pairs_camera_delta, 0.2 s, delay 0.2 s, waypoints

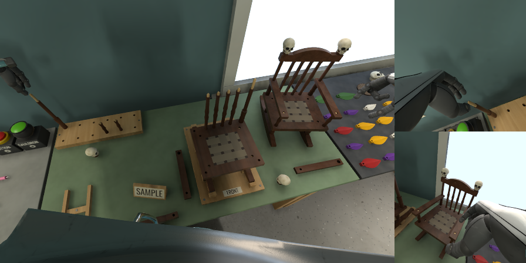R 497 -80 541, -42 53 74, -7 -83 55, 39, tips 15 9 124, 15 84 125, 6 44 75. L -585 -146 620, 0 55 84, 48 73 -48, 20, tips 15 -29 124, 24 -64 125, 6 -64 125. Base. Camera 1456, 0 -55 -84

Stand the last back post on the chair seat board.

R: position x=+0 y=+1 z=+0 rotation rx=+0.3 ry=+0.2 rz=+0.6 grip=-1 thumb thumb_x=+0 thumb_y=+0 thumb_z=+0 index index_x=+0 index_y=-1 index_z=+0 middle middle_x=+0 middle_y=+0 middle_z=+0 | L: position x=+0 y=+21 z=+30 rotation rx=+0.1 ry=-0.1 rz=+0.5 grip=+1 thumb thumb_x=+0 thumb_y=+0 thumb_z=+0 index index_x=+0 index_y=-1 index_z=+0 middle middle_x=+0 middle_y=+0 middle_z=+0 | base forward=+0 left=+0 turn_left=+0.0
